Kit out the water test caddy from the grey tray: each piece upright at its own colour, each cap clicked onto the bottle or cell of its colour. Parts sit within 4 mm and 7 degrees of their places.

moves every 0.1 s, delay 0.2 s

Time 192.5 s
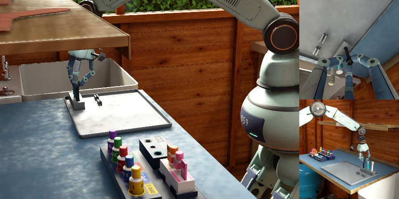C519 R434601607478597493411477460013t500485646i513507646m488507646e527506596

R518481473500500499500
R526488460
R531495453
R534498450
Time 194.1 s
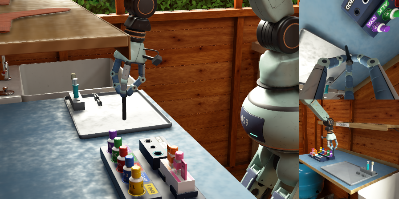C519 R483592533480598495411480459013t500485646i513507646m488507646e559479566

R523503465
R516508475
R510510484
R505507492
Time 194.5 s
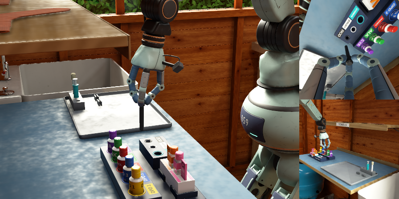C519 R494592516481598495411480460013t500485646i513507646m488507646e562480560

R502503498
hold
hold
R500502501500500499500
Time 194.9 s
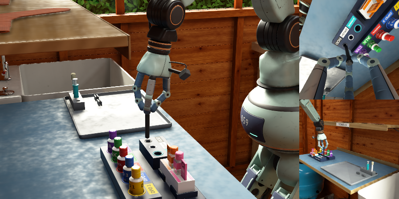C519 R496595513481598494411480460013t500485646i513507646m488507646e562480559

R500504501501500498500
R499505501
R499504500
R500504500
